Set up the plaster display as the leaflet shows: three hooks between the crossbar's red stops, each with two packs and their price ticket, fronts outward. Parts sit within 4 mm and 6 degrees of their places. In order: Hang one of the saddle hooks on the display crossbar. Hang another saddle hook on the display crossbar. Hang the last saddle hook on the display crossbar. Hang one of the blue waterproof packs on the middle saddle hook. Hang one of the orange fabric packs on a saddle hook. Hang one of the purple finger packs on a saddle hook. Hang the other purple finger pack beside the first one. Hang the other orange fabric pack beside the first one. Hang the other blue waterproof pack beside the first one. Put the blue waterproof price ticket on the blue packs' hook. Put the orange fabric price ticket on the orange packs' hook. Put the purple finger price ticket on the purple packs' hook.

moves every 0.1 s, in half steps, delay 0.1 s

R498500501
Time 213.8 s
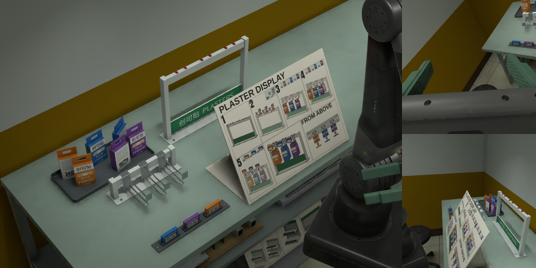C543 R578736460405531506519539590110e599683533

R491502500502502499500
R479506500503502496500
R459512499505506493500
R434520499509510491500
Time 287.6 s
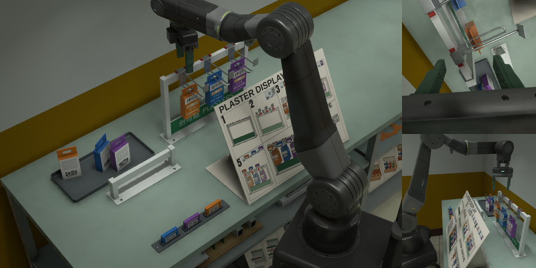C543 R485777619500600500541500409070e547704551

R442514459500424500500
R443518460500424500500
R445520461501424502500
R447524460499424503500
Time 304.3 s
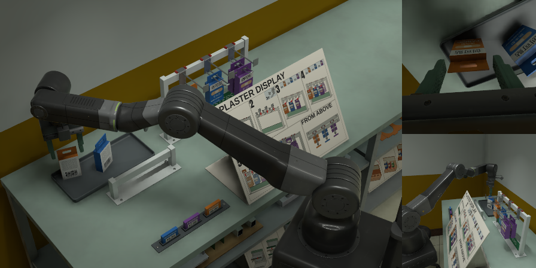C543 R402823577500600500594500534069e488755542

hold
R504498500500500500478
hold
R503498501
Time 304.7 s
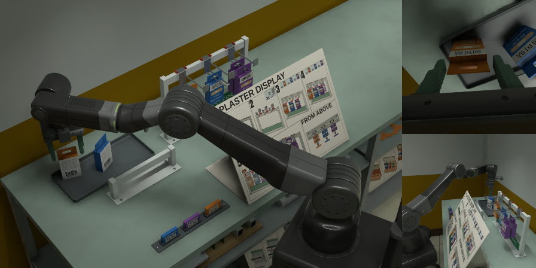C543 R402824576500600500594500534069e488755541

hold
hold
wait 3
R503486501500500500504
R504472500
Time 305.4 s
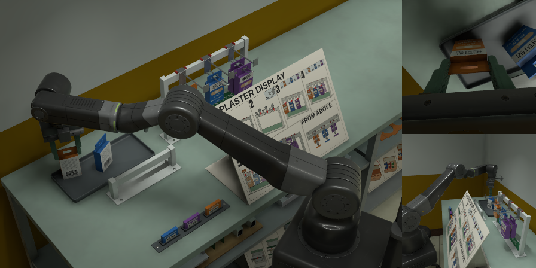C543 R402823577500600500594500534054e488755542

R508456498
R515444494500502500500
R531430486500512500500
R550420480500524500500
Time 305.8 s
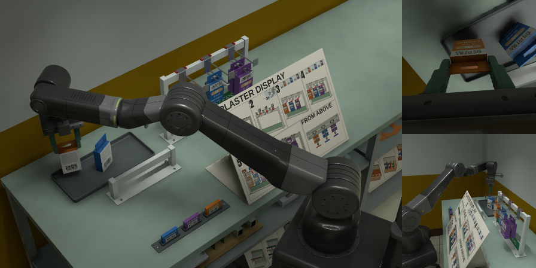C543 R404815576500600500594500533054e490751541

R564416475500542500500
R569422477500562500500
R571440485500572500500
R572456491499576498500
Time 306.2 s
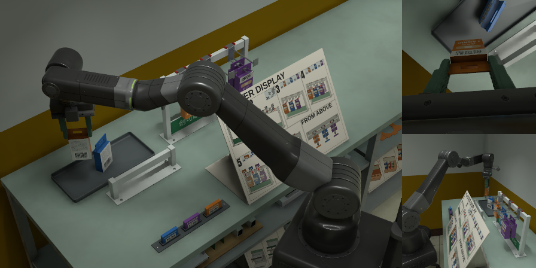C543 R416799571500600500600500503054e502732537

R576472498499578498500
R578480501500578500500
R582486504500578500500
R585492507500578500500
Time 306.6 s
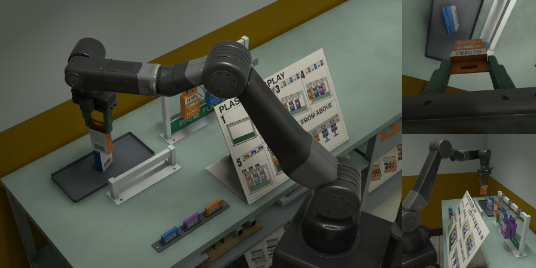C543 R431792570500600500585500448054e516718535

R589498509499578498500
R590502511499578498500
R591506513500578500500
R592508514500578500500
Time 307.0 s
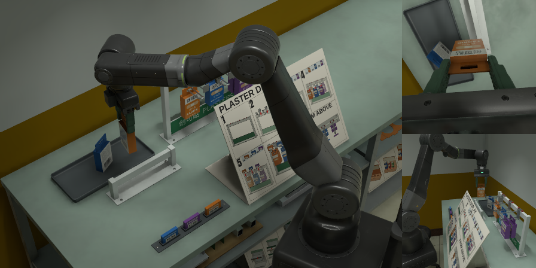C543 R452792573500600500535500406054e535706534

R591508517500576500500
R589508518499576498500
R588508521499578498500
R587508524500578500500
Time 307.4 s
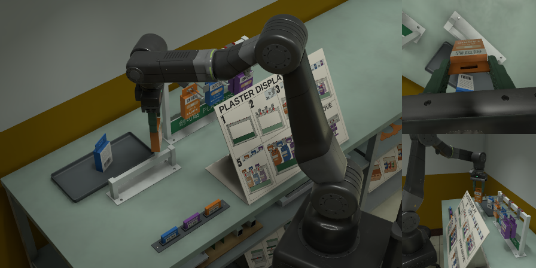C543 R469794576500600500485500401054e545701534

R592508532500576500500
R593510543500572500500
R592512557500554500500
R588512566501536497500
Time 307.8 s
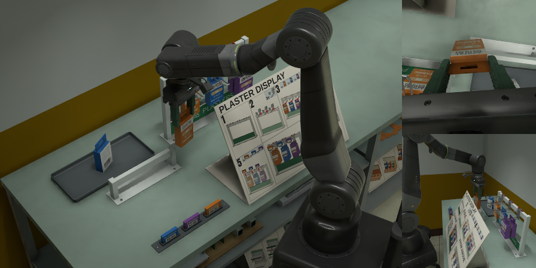C543 R488796583499600500434499425054e556697534

R570512567501518497500
R547510559
R523508542
R504504529
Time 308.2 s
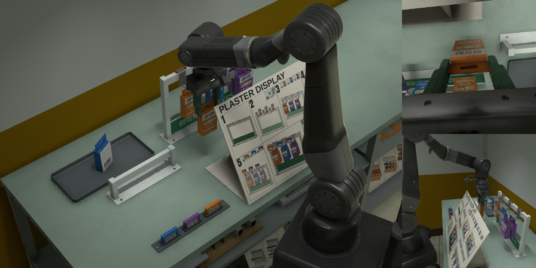C543 R503799597500600499422499437054e560697538

R499500514
hold
R501498497501500502500
hold
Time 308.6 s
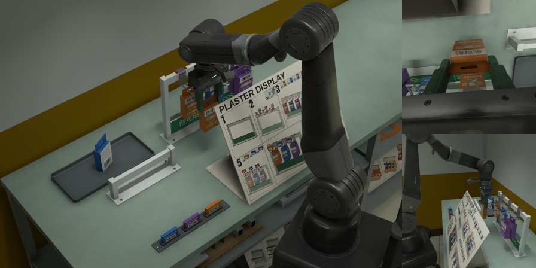C543 R504799601500600500423500436054e558698540

hold
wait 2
R499498498
hold
R499500498
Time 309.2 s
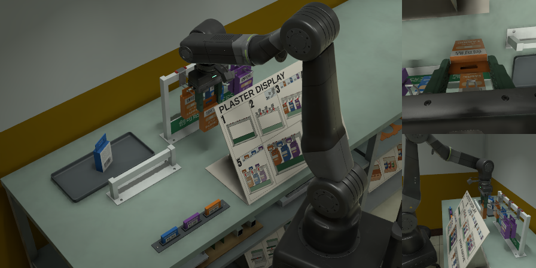C543 R503799601499600500423500437054e558698540

hold
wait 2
R496498505
R489498513
R484500520
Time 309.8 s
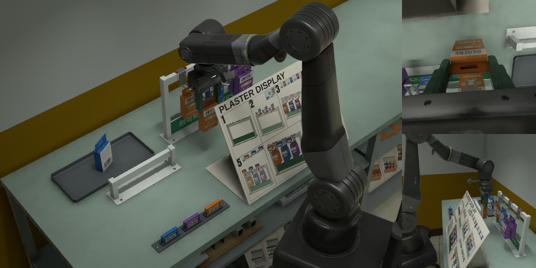C543 R503799601499600500423500437054e558698540

R481500524
R483504523
R484506520
R484504520
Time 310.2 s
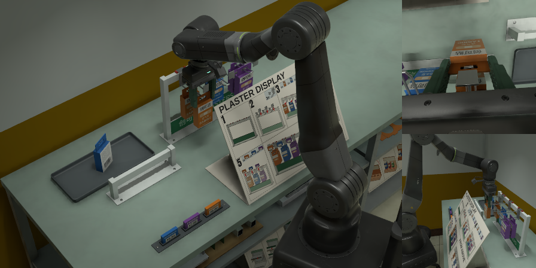C543 R499800606500600500423500437054e554700544

R483502523
R486502521
R491504514
R497502506
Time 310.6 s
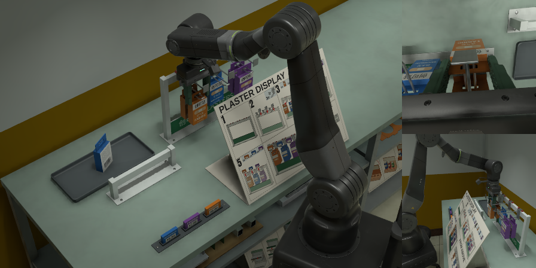C543 R495801611500600500423500436054e550702548

hold
hold
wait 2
R501498497500502500515
hold
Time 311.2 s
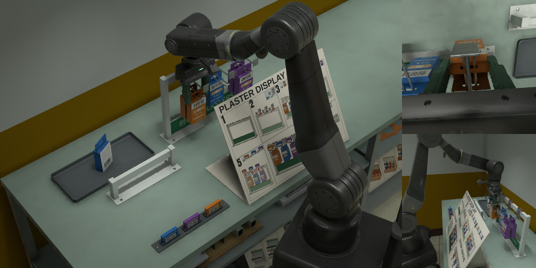C543 R494801612499600500423500437054e549703548

R501498497500500500500
hold
hold
R502500499
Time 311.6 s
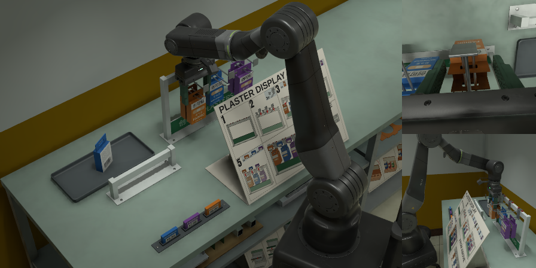C543 R494801612500600500422500437069e549703548

hold
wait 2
R502486499
R502470499
R501448497
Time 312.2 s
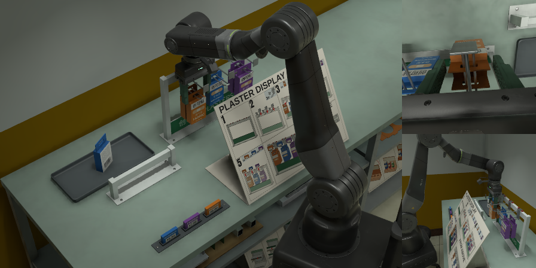C543 R494800612500600500422500437069e549702548

R495430496500498500500
R481424490500492500500
R464428483500482500500
R448444475500458500500
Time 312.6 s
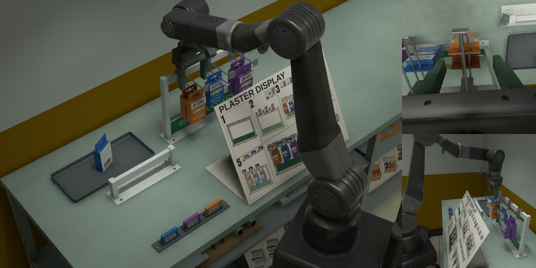C543 R491785611499600500425500434069e552701545

R443460474500436500500
R446478475500426500500
R452492478500422500500
R452502478500422500500
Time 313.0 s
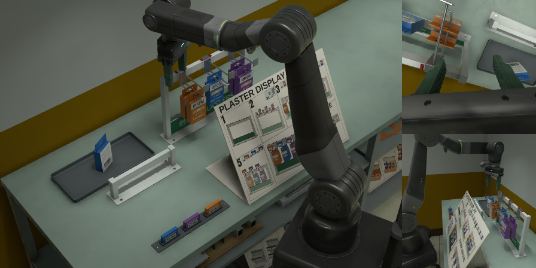C543 R478778605500600500471500404069e546702544

R452506478500422500500
R455512479500422500500
R455516479501422502500
R456520481499422503500
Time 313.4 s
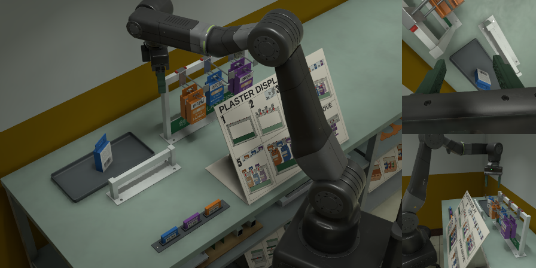C543 R469780601500600500522500402069e541705544

R456522481498422501500
R457526482500422500500
R457526482501422502500
R458526484501422502500
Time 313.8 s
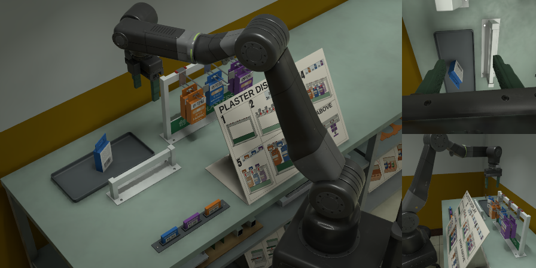C543 R459786597500600499572499431069e534708545

R458528484501422502500
R458530484500422500500
R459530483500422500500
R459530483501420502500
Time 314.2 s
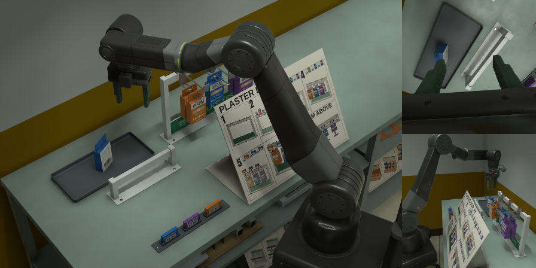C543 R450792594501600500598499482069e526713545

R460532485501420502500
R460530485500422500500
R458532484500424500500
R455536483499424503500
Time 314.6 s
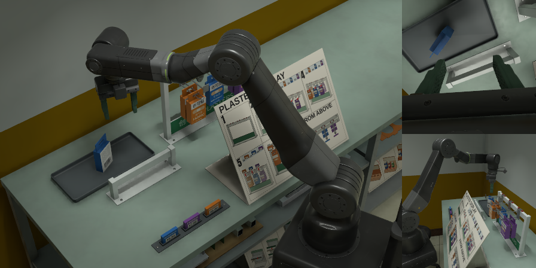C543 R440799591501600500591499540069e519718545

R452540483499428503500
R449542482500444500500
R452540483500462500500
R467530488501482502500
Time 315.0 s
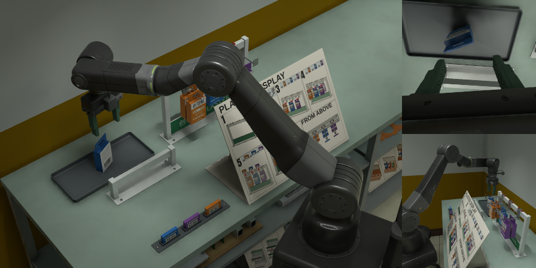C543 R429808587501600500563500578069e510726545

R483518493501494502500
R495508496
hold
hold
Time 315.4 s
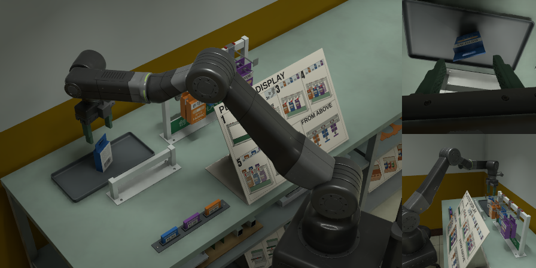C543 R425812585500600500559500581069e505730544

hold
hold
hold
R504498503
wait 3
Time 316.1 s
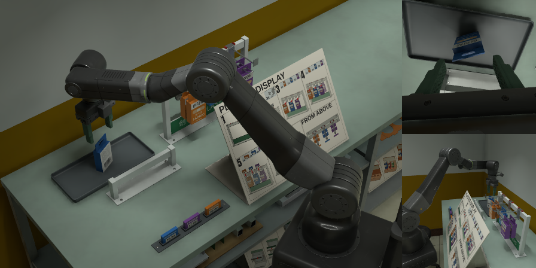C543 R426812586500600500559500581069e506730545

R502510499
R502524499
R500536500
R501542502
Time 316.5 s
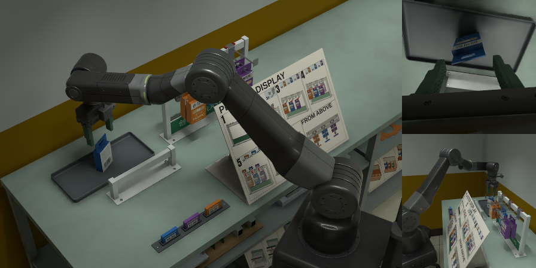C543 R425817586500600500559500581069e504731545

R503538501
R503528501
R502514499
hold
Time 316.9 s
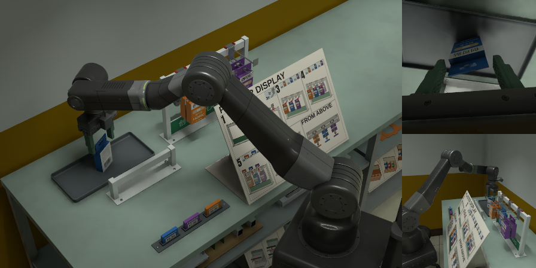C543 R426823586500600500559500581069e503733545

hold
R502496499500500500478
hold
hold
hold
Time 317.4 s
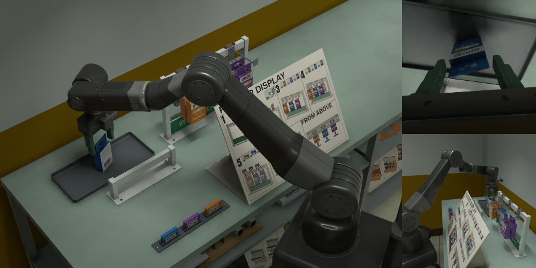C543 R425823586500600500559500581059e503733545

hold
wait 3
R503488501
R503474501
R509456500
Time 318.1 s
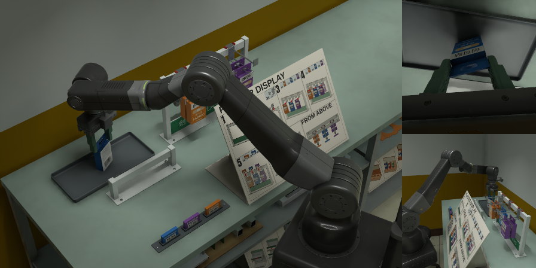C543 R425822586500600500559500581053e503733545

R518446500500502500500
R539444502500516500500
R558446503500532500500
R567452503500550500500
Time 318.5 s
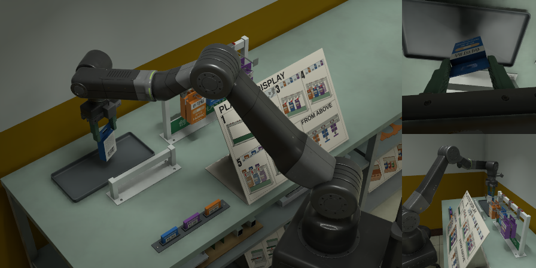C543 R431811586500600500565500576053e508727544

R566460501499566498500
R559468500499574498500
R555470500500576500500
R552470499500576500500
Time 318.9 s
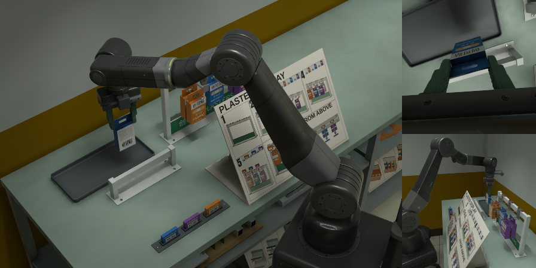C543 R444803587500600500593500536053e520717543

R552472499500576500500
R552472499499576498500
R553472501499576498500
R554472499500576500500
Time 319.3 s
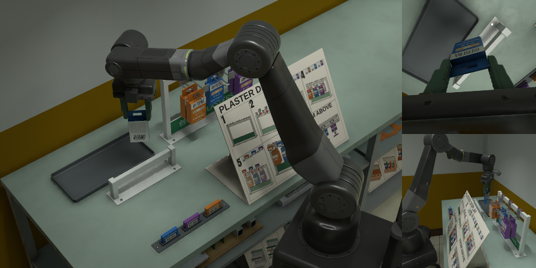C543 R455797587500600500598500479053e529710541

R554472499500576500500
R552472499500576500500
R552472499499576498500
R552472499499576498500
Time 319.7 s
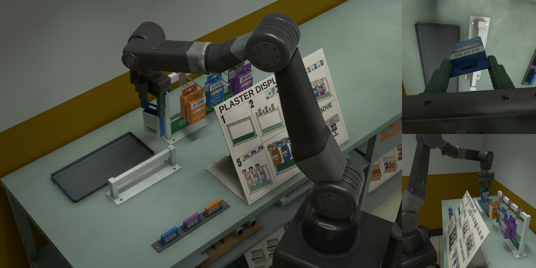C543 R466791587499600500571500430053e539704539

R552472499500576500500
R552474499500576500500
R552474499500576500500
R551476502500576500500
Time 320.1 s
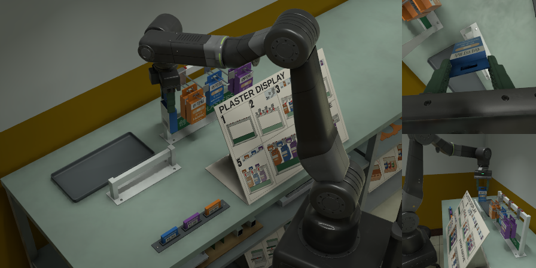C543 R477786587500600500521500402053e549700536

R551476502500576500500
R549478503499576498500
R549480503499576498500
R548484504500576500500
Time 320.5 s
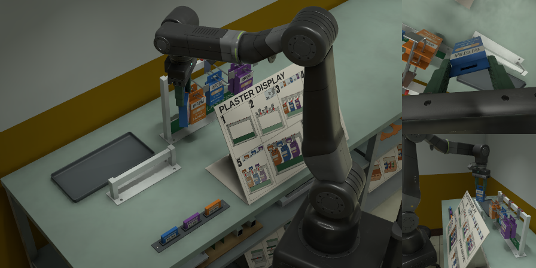C543 R488781588500600500465500406053e558697534

R550482505500576500500
R559484509500574500500
R569486515500568500500
R578496527500546500500
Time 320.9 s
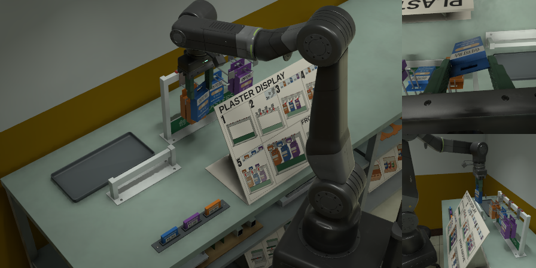C543 R499778590499600500421500439053e566695531

R581508536500522500500
R570528546
R556544554501502497500
R542564566501500497500
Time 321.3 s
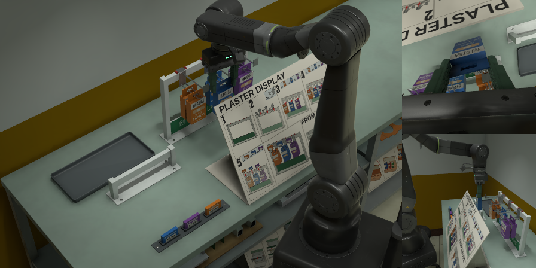C543 R515782598499600500412499453053e572694530

R533574571
R527568563
R518552551
R509532534
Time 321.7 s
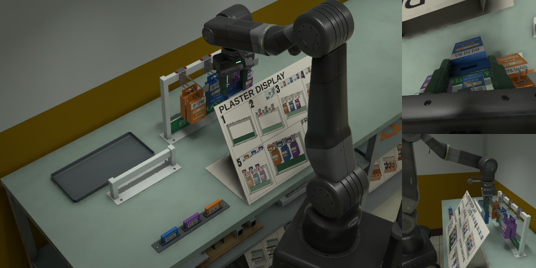C543 R522797613500600500412500453053e564697542

R501516520
R499504507
hold
hold
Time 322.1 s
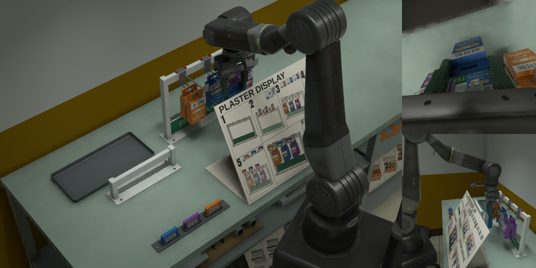C543 R522799616500600500412500453053e563698545

hold
hold
R498500496
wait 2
R501498497
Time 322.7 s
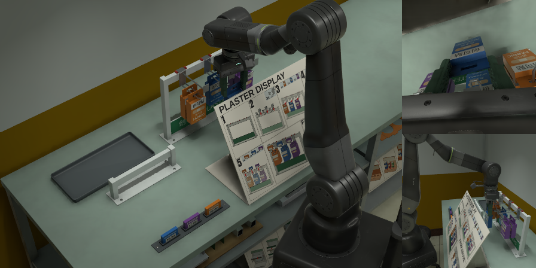C543 R522799616500600500412500453053e563698545

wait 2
R494498506
R488498516
R484500520
R483502523
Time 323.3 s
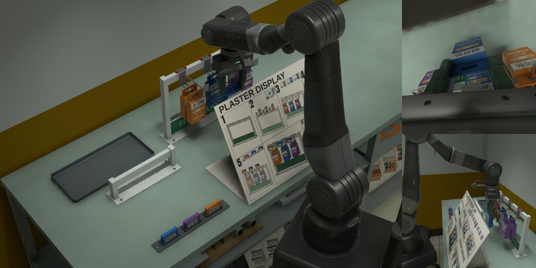C543 R521799618500600500412500453053e561698546

R482502521
R484504520
R482504521
R483504523
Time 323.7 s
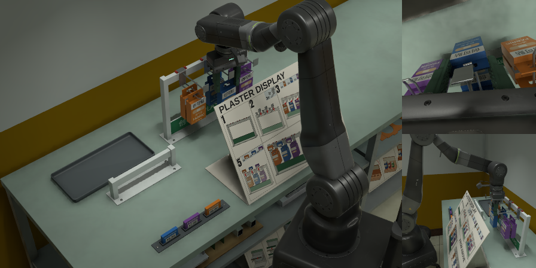C543 R517800622500600500412500453053e558700550

R485504519
R489504513
hold
hold
